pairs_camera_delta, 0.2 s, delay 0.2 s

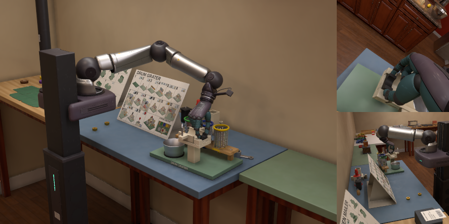R 143 92 1939, 7 96 28, -68 25 -69, 23, tips 15 20 124, 15 71 125, 6 45 63, -10 43 56, -22 42 51. Base. Camera 1759, 0 -95 -32

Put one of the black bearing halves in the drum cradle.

position x=+0 y=+0 z=+0 grip=+13 thumb thumb_x=+0 thumb_y=-8 thumb_z=+0 index index_x=+0 index_y=+12 index_z=+0 middle middle_x=+0 middle_y=-1 middle_z=+7 ring ring_x=+0 ring_y=-1 ring_z=+4 little little_x=+0 little_y=-1 little_z=+3 | base forward=+0 left=+0 turn_left=+0.0
